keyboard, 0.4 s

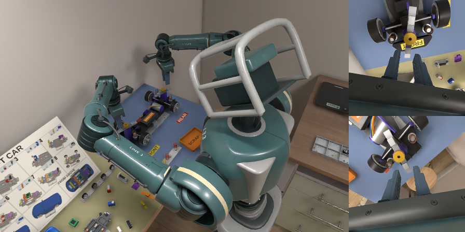R -72 769 1037, 1 100 0, -40 0 92, 25. L -270 780 762, 0 100 1, 50 0 -87, 25. Base. Camera 938, -3 70 71, 100 4 0

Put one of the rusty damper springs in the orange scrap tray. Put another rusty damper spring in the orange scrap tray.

R> a44 f28 w3 e16 L> a9 f21 w33 e20
